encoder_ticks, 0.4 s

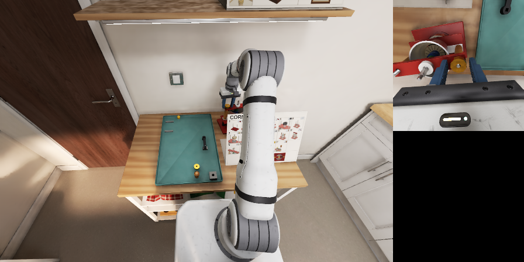R joints 6 43 79 0 58 166, 691 -69 1055, 0 0 -100, -13 99 0, 42. Torso joints 610. Base. Head -2 50. Camera 1 147 1637, 65 -2 -76, -4 -100 0
2118,2542,2946,2046,2705,3942,42,610,0,0,2048,2024,2613

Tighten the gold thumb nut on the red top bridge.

2118,2542,2946,2046,2705,3777,42,610,0,0,2048,2023,2613
